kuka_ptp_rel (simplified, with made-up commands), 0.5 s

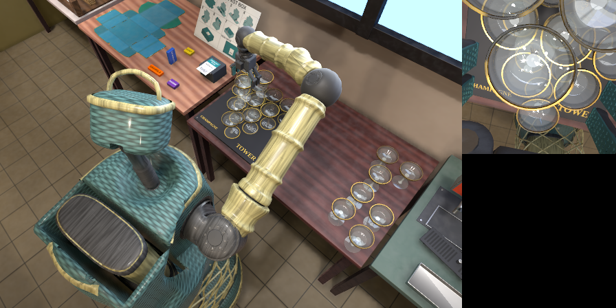R joints 118 7 63 85 121 71 75, 760 155 260, 0 1 -100, -17 -99 -1, 112. Torso joints 568. Base. Camera -116 -419 1279, 42 33 -85, 57 -82 -3

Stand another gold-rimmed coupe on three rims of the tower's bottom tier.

PTP_REL {A1 3.20, A2 11.11, A3 -1.49, A4 11.10, A5 -2.29, A6 -0.21, A7 -5.34}
